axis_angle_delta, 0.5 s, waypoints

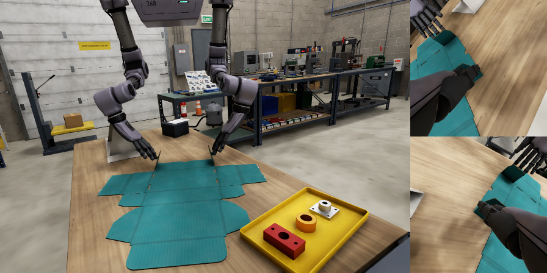R 221 -214 68, -2 -34 -94, 5 94 -34, 30, tips 55 104 74, 30 143 97, 5 154 100, -20 145 98, -44 120 88. L 242 220 68, 2 34 -94, 5 94 34, 28, tips 55 -104 74, 30 -143 97, 5 -151 105, -20 -145 98, -44 -121 88. Base. Camera 1075 19 378, -95 8 -30, 11 99 -7

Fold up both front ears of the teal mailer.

right position: 0.2 3.3 -5.1; rotation: 1.00 -0.08 0.00 7.8; gripper: 3.0; thumb: 0.0 -0.1 0.0; index: 0.0 0.0 0.0; middle: 0.0 0.1 0.0; ring: 0.0 0.0 -0.1; little: -0.1 0.2 -0.3
left position: -0.2 -3.2 -5.1; rotation: -1.00 0.03 0.00 7.9; gripper: 3.0; index: 0.0 0.0 0.0; middle: 0.0 -0.6 -0.9; ring: 0.0 0.0 -0.1; little: 0.0 0.0 -0.1
base: 0.0 0.0 0.0
